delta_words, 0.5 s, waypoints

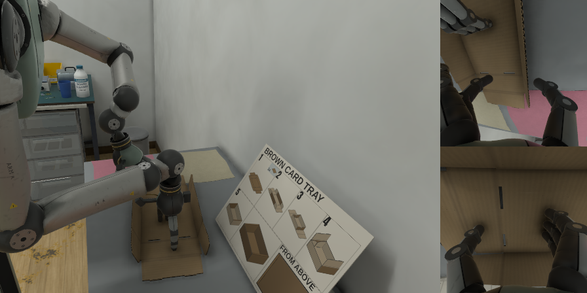R -100 651 708, 1 100 1, -29 -1 96, 105, tips 0 -63 145, 23 60 147, 0 60 146, -23 60 147. L -224 590 850, 30 95 2, -95 30 2, 72, tips 0 45 143, 23 -103 129, 0 -44 145, -23 -103 129. Base. Camera 670, 3 45 89, 100 -8 0

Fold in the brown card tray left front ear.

R left 6 down 18 near 3 tipnear 1 ccw 1 close 15t500511501i500487503m500500500r500500501 L right 1 up 11 away 19 tipnear 1 cw 2 tipright 5 open 37t500519502i500501500m500481501r500500500
